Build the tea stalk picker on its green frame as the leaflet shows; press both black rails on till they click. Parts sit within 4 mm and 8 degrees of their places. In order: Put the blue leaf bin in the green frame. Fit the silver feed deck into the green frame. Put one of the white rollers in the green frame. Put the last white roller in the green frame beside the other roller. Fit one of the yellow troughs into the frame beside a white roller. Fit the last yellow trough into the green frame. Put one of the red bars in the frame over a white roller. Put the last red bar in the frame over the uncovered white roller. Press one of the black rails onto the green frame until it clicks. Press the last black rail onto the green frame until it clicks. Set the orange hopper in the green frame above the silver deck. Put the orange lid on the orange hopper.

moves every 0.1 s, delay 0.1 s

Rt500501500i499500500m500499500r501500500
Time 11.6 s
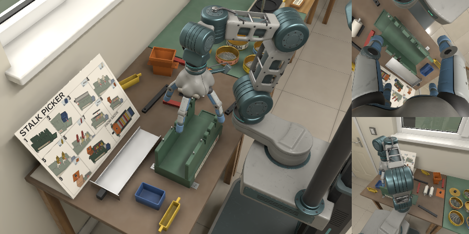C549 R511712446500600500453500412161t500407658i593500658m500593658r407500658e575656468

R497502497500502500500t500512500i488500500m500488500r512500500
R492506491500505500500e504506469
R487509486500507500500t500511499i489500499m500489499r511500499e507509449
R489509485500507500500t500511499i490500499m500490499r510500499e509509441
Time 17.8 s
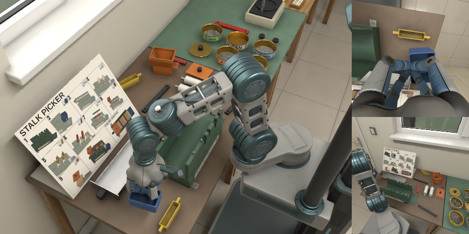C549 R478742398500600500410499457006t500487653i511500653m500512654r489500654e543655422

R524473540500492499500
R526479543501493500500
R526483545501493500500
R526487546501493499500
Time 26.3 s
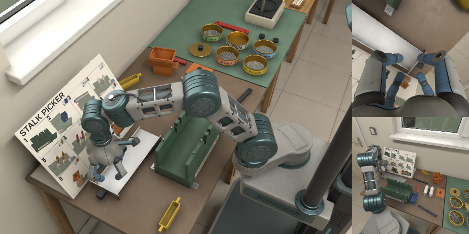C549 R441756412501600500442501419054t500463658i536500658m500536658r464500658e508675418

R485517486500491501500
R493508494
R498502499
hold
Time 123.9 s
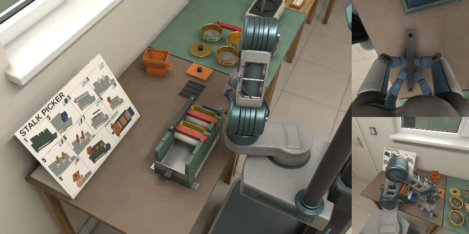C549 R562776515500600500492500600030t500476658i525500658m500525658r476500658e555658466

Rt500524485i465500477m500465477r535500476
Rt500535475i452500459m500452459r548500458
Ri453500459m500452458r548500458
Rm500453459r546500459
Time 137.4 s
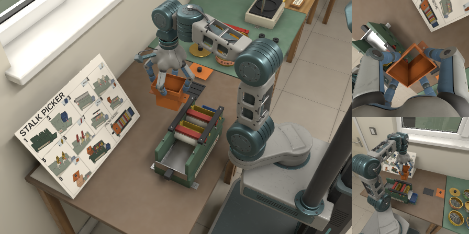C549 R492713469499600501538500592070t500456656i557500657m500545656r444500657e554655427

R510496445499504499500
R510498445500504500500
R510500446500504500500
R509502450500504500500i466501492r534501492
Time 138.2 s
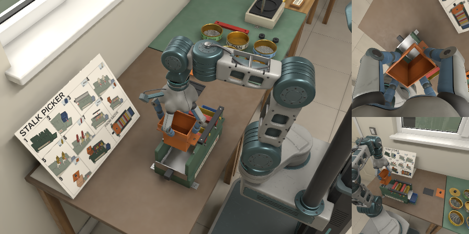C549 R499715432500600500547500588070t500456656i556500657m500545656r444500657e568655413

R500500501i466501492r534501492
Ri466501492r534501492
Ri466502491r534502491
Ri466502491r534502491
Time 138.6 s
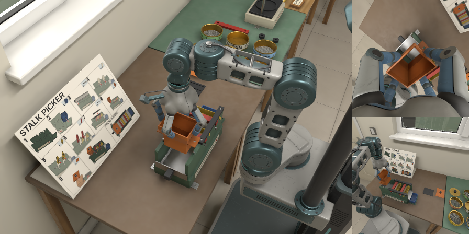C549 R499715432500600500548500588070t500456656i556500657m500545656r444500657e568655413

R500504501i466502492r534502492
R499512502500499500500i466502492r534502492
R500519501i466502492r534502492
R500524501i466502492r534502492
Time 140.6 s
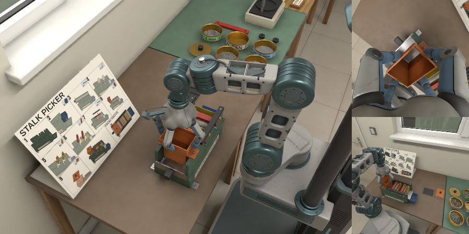C549 R499732432500600500547500588075t500454656i559500657m500548657r442500657e568655413

Rt500482501i513500500m500516500r488500500
Rt500486501i507500500r494500500
Rt500494501i499500500m500506500r501500500
Ri495500500r505500500
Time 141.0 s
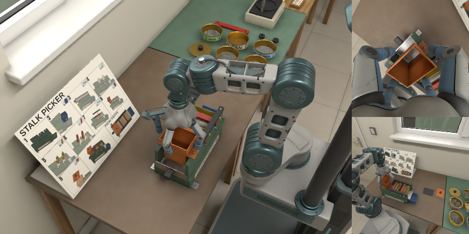C549 R499732432500600500547500588106t500437657i569500657m500562657r432500657e567655413

Rr504500500
R500495500m500501501
R500485500
R501479509500497500500t500512500i488500500m500487500r512500500
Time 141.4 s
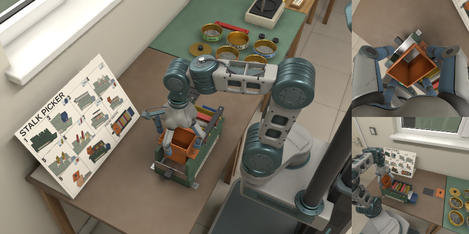C549 R499730432500600500547500588108t500437657i564500657m500563657r436500657e568655413

R504480524500493500500m500488500
R506485538500490500500t500512500i488500500m500488500r512500500
R508492547500487500500t500512500i488500500m500488500r512500500
R509499552500486500500t500512500i488500500m500488500r512500500
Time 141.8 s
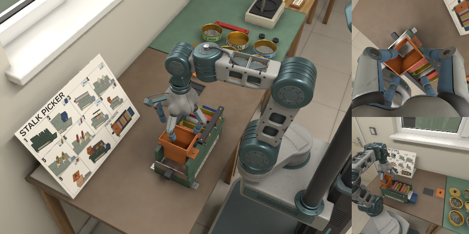C549 R501723441500600500539500592085t500448657i554500657m500553657r447500657e568655414

R510503553500487499500t500512500i488500500m500488500r512500500
R509505553500489499500t500512500i488500500m500488500r512500500
R508507552501490500500t500512500i488500500m500488500r512500500
R508509552501491500500t500505500i488500500m500489500r511500500
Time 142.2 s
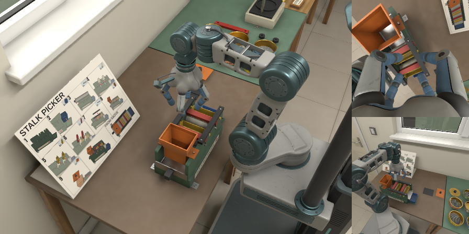C549 R505724466500600499519501598053t500465658i538500657m500537658r462500657e561655423

R508511552501493500500t500504500i495500500m500495500r505500500
R507514551500496500500t500501500m500499500
R507517550500498500500t500507498i493500497m500493497r507500497
R507519550501498500500t500501500i499500500m500499500r501500500
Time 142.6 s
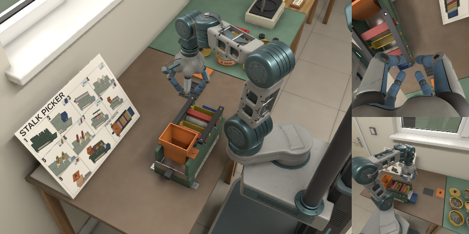C549 R509729488500600499510501600041t500471657i531500657m500530658r469500657e553655435

R507520549t500506498i490500497m500490497r510500497
R507521548501498500500t500498501i502500501m500502501r498500501
R507522548501497500500i501500501m500502501r498500501
R508522548501495500500r496500502
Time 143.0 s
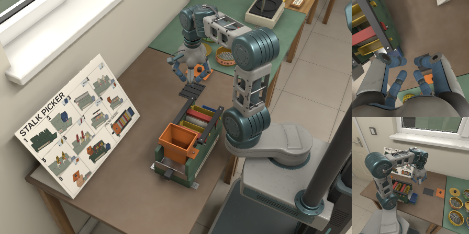C549 R512738509500600499507501600032t500474657i526500656m500525656r474500656e547655452

R509521548501494500500
R509521547501493501500
R509521547500491501500e492511541
R510521548500490500500
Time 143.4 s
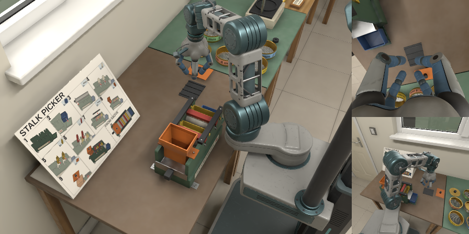C549 R516747530500600499497501600037t500472657i528500657m500528657r471500658e543659471

R511521548501490500500
R511521548501490500500
R510520545501489500500
R508518538501490501500
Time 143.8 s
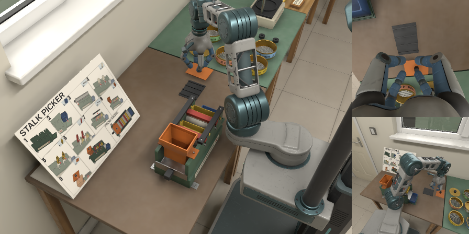C549 R521756550501600499481501598037t500472657i528500657m500528657r471500658e542666490

R506514528501493501500
R504508517501496500500
hold
hold
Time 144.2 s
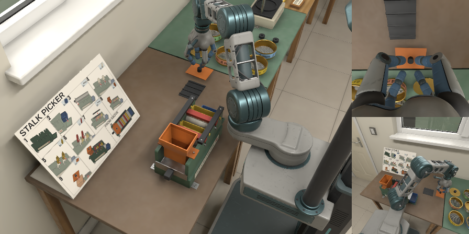C549 R523762561500600500472500596037t500472657i528500657m500528657r471500658e543669498

hold
hold
R500507500500501500500
R500515500
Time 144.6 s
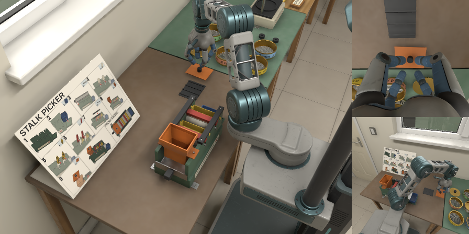C549 R523762561500600500472500596037t500472657i528500657m500528657r471500658e543669498

R501520499500502500500
R501520499t500505500i495500500m500495500r506500500
R500518500
R500515500t500505500m500495500
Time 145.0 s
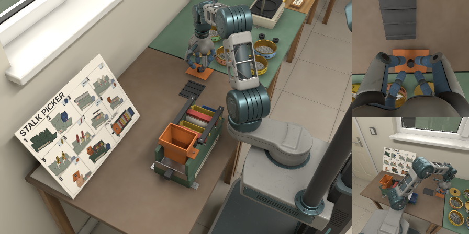C549 R524770561500600500475500597033t500474658i526500657m500526657r474500658e542672500

R500509500t500504499i495500498m500494498r506500498
Rt500501500i499500500m500499500r501500500
R500500500
Rt500504501i496500501m500497501r504500501
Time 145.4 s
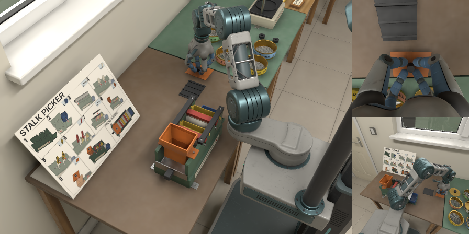C549 R524773561500600500475500597025t500478657i522500657m500522657r478500657e542673501

Rt500504500i491500500
Rt500505500i496500500m500495500r505500500
Rt500506500i498500500m500495500r506500500
Rt500503498i495500497m500495497r506500497
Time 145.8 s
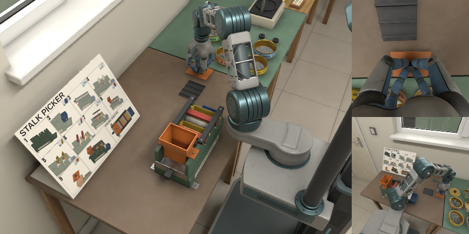C549 R524773561500600500475500597017t500483658i519500658m500519658r482500658e542672501

Rt500508495i485500492m500486492r514500492
Rt500513492i478500487m500478487r521500487
Rt500509495i484500492m500485492r515500492
hold
hold
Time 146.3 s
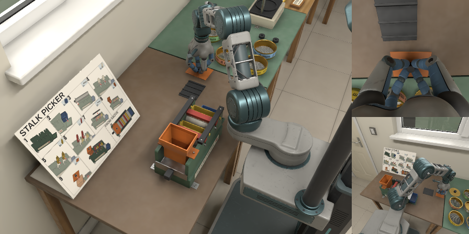C549 R524773561500600500475500597015t500484656i517500657m500518657r484500657e542673501

R499490497
R498480491500499500500
R495473478500497500500
R492470466500495500500i484500492m500484492r516500492
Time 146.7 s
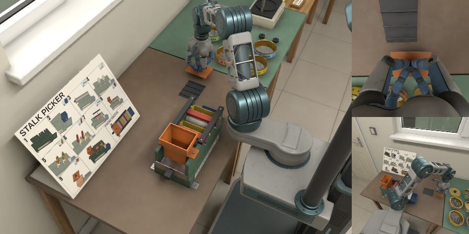C549 R522766556500600500473500596015t500484656i517500657m500518657r484500657e542668495

R491468459500495500500t500510495i481500490m501482490r518500490
R491468457499495500500t500512494i479500489m501480489r520500489
R491469456499496500500i478500488m501479488r521500488
R490470456499496500500m501479488
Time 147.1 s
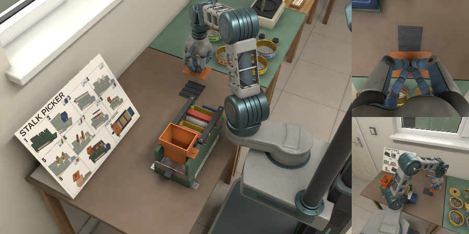C549 R519754541500600500466500594015t500484656i517500657m500518657r484500657e543662481

R490471455m501479488
R491472454499498499500
R491473453
R491474453
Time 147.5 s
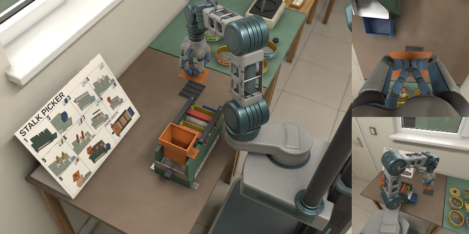C549 R514741519500600500462500593014t500484656i517500657m500518657r484500657e547656457

R492476452499501500500
R492478451499502500500
R491479451500502500500
R491480450500502500500
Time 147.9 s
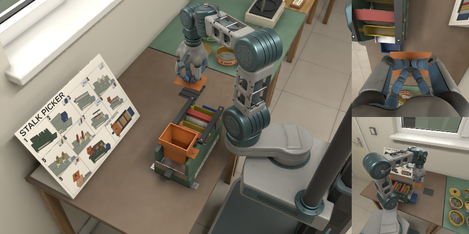C549 R510731498500600501464499593014t500484656i517500657m500518657r484500657e552654440

R491482449499502500500e512501466
R491484449499502500500
R491486449499502499500
R492488449499502499500
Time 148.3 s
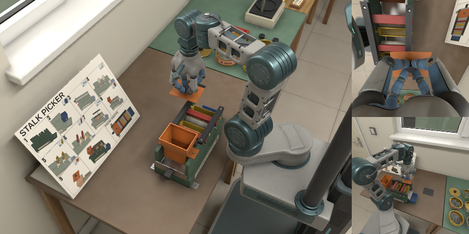C549 R506724476500600500467500594014t500484656i517500657m500518657r484500657e559655426

R491489448499502500500
R491491447
R492492447500501500500i479501488m501479488r521501488
R492493448500501500500i479501488m501479488r521501488
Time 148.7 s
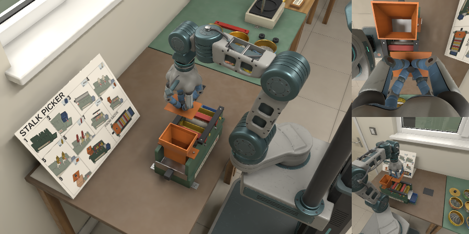C549 R503720453500600500469500595014t500484656i517500657m500518657r484500657e566655418

R492495449i479501488m501479488r521501488
R493498453499501500500i479501488m501479488r521501488
R495503466i479501488m501479488r521501488
R497507481i479501488m501479488r521501488
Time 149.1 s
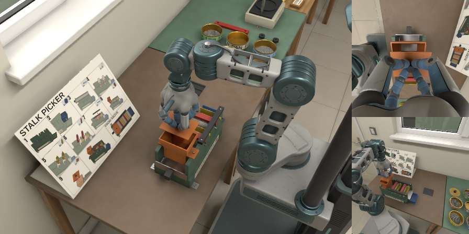C549 R500719434500600500471500596014t500484656i517500657m500518657r484500657e569655415

R498506493i479501488m501479488r521501488
Ri479501488m502479488r521501488
Rt500507496i485501492m502485492r515501492
Ri485501492m502485492r515501492
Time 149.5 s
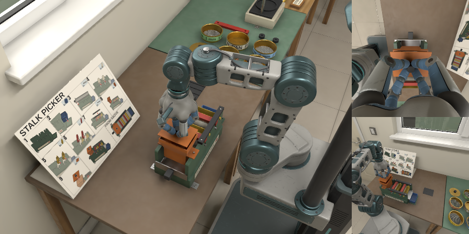C549 R499721432500600500471500596015t500484656i517500657m500518657r484500657e569655415

R500501500i485501492m502485492r515501492
R501505500i485501492m502485492r515501492
R501508500i485501492m502485492r515501492
R501509500i485501492m502485492r515501492
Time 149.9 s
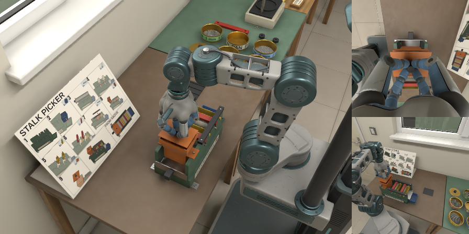C549 R499723432500600500471500596015t500484656i517500657m500518657r484500657e569655415

R500508500i485501492m502485492r515501492
R500506501i485501492m502485492r515501492
R500505501i485501492m502485492r515501492
Ri485501492m502485492r515501492
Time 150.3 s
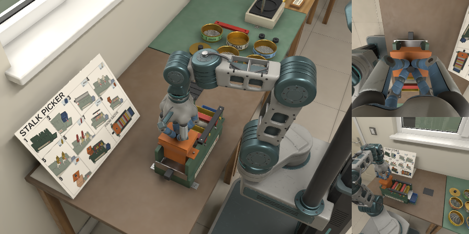C549 R499726432500600500471500596015t500484656i517500657m500518657r484500657e569655415

R500501500i485501492m502485492r515501492
Ri485501492m502485492r515501492
Ri485501492m502485492r515501492
Rt500506497i488501494m502488494r511501494
Rt500502499i496500498m501496498r504500498
Rt500499500i501500500m500501500r499500500
Rt500497500i503500500m500503500r497500500
Rt500495500i505500500m500505500r495500500
Rt500492500i508500500m500508500r491500500
